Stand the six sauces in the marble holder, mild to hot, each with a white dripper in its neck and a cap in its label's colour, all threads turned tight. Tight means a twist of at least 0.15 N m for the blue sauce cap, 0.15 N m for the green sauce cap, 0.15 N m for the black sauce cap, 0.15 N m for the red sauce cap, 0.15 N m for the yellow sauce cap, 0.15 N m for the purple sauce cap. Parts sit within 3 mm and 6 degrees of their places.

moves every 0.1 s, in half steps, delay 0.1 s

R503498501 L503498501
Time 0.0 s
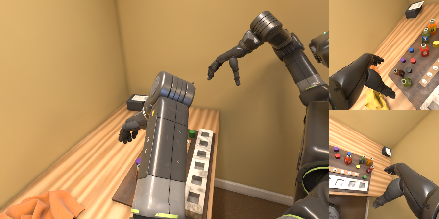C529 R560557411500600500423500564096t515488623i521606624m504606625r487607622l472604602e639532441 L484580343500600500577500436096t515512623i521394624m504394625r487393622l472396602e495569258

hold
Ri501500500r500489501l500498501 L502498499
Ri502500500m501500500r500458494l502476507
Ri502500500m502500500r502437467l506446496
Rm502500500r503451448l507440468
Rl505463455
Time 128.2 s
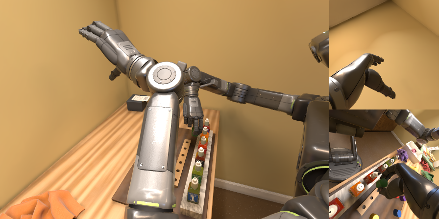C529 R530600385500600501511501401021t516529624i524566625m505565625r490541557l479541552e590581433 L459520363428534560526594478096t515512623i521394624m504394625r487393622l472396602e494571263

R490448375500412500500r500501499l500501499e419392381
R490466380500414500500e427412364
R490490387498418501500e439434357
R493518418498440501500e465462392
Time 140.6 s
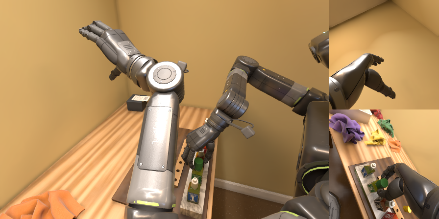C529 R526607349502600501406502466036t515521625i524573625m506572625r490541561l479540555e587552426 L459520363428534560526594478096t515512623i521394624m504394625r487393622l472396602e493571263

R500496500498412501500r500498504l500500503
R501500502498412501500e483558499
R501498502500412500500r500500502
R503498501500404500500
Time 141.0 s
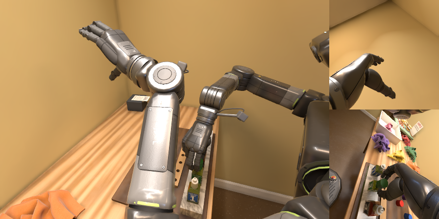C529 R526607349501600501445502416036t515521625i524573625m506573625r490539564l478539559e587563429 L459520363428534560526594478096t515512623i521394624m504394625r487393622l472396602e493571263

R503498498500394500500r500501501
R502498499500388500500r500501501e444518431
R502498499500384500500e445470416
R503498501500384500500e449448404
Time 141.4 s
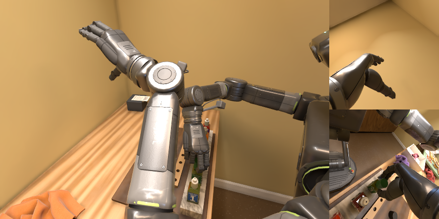C529 R526607349500600501516501401036t515521625i524573625m506573625r490540566l479539559e577572419 L459520363428534560526594478096t515512623i521394624m504394625r487393622l472396602e493571263

R503496501501386502500t500503500m500498500
R504498500501414502500t500506500i500496500m500495500e465484418
R503500501503450501500t500506500
R502498503503478501500t500505500i500496500m500495500e490486471
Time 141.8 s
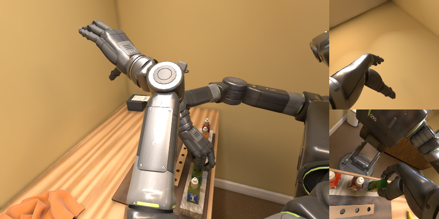C529 R526607349499600500579500439032t515524625i524572625m506571625r490540566l479539559e568565402 L459520362428534560526594478096t515512623i521394624m504394625r487393622l472396602e494571263

Rt500505499i500496500m500495500
Rt500503500i500496500m500495500
Rt500500499i500496501m500501500
Rt501505499i499500500m500498499
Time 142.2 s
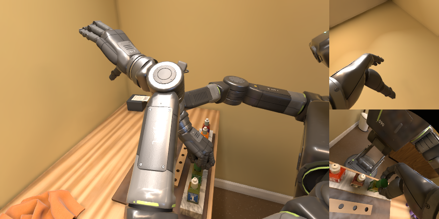C529 R526607349499600501585501447024t515527625i524567625m506566626r490540566l479539559e567563399 L459520363428534560526594478096t515512623i521394624m504394625r487393622l472396602e493571264

Rt501511497i499499499m500496498r500500498l500500498
Ri500498498m500495498r500500497l501500497e495514496
Ri500496499e493526497
R503498501500510500500r500500497l501501497
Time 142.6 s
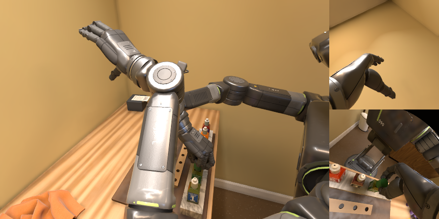C529 R526607349499600501585501447023t515528624i523567625m506566625r490540564l479539558e567564399 L459520363428534560526594478096t515512623i521394624m504394625r487393622l472396602e493571263

R503498501500548500500m500495498r500500497
R503498501501590502500r500500497l500500498
R504498502500610500500t501510498i499496499m500494498r500500497l500500498
R504498502498614501500t501511497i499495499l500500498
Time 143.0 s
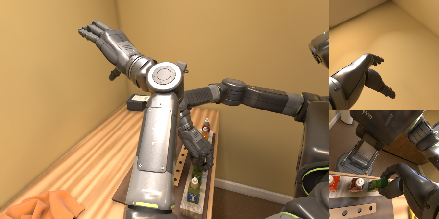C529 R526607349499600502563502423023t515528624i524567625m507566625r490540561l479540555e570568407 L459520363428534560526594478096t515512623i521394624m504394625r487393622l472396602e493571264

R503498501498614501500t501513497m499493498r500501497l500501498e561480585
R503498501498612501500
R504498500498606501500l500501499e555440549
R504498500498598501500t501512497r499501499l500501499
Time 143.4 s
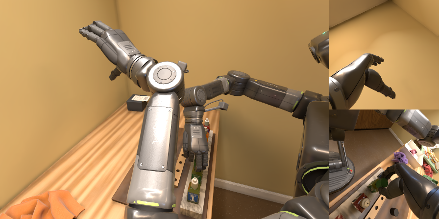C529 R526607349501600502487503401022t515529624i524567625m506566625r491541557l479540552e582564424 L459520363428534560526594478096t515512623i521394624m504394625r487393622l472396602e493571263

R503498501498590501500
R503498501498584501500e529402482
R504498500498580501500r500502499
R503498498500578500500
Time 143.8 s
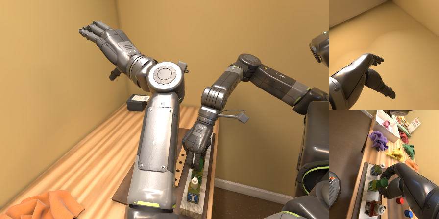C529 R526607349501600501429502430022t515529624i524567625m506566625r490542556l478541551e590546426 L459520363428534560526594478096t515512623i521394624m504394625r487393622l472396602e493571263

R503498498500578500500e496450458
R503500501500580500500e479490469
R501500502498592501500
R500500500500606500500e454498439
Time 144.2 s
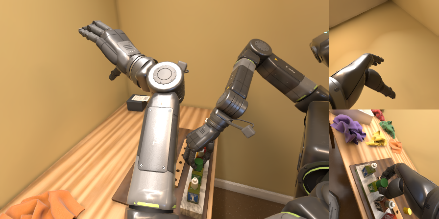C529 R526607349502600500402502478022t515529624i524567625m506566625r490543556l478541551e590535418 L459520363428534560526594478096t515512623i521394624m504394625r487393622l472396602e493571263

R502500499500612500500e432540438
R502500499500612500500e423574446
R503500501500592500500e440558447
R504500500502570499500t501510498m500495499
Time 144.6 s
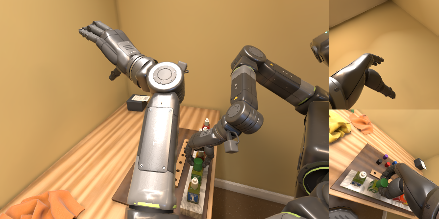C529 R526607349501600499415501552022t515529624i524566625m506566625r490543556l478541551e579541407 L459520363428534560526594478096t515512623i521394624m504394625r487393622l472396602e493571263

R504498500502538499500t500504499i500498499m500498499
R504498500499508498500t500499500i500501500m500501500
R504500502499458498500
R504500502499412498500t501499500i500502500m500502500
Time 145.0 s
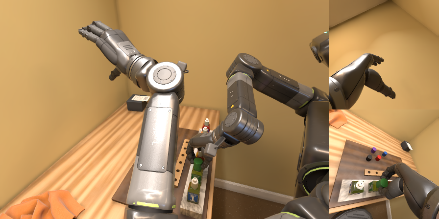C529 R526607349500600499435501576024t514527624i524567625m506567625r490543556l478541551e574544401 L459520363428534560526594478096t515512623i521394624m504394625r487393622l472396602e493571264

R504498502500390500500t500498500i500503500m500502500e543518591
R503496501500384500500t500494500i500505500m500505500r500499501l500500501
R504496500500390500500t500494500r500498504l500500503
R504498500498398501500t500496500r500499503l500499503e538536563
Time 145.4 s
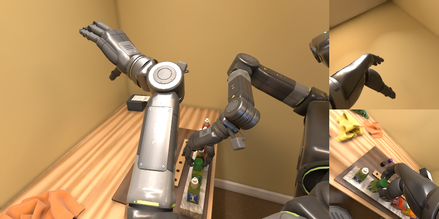C529 R526608349502600500401502515030t515524624i524571625m506570625r490543556l478541551e582548418 L459520363428534560526594478096t515512623i521394624m504394625r487393622l472396602e493571264

R502498499498404501500r500498506l501498505
R500496500498406501500r500500504l500499503
R501498502498408501500r500500504l500500503
R501498502498410501500r500500502l500500502e494550509
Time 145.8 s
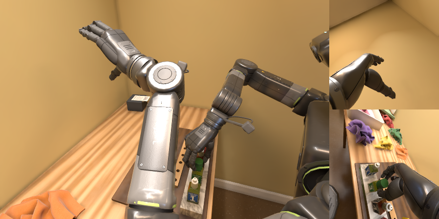C529 R526608349502600502415502447037t515521624i524573625m506572626r490541562l478540556e588556428 L459520363428534560526594478096t515512623i521394624m504394625r487393622l472396602e493571263

R503498501498414501500r500500502
R502496499498412501500
R502498499500402500500r500499501l501500501
R503498501500392500500r500499501e445538440
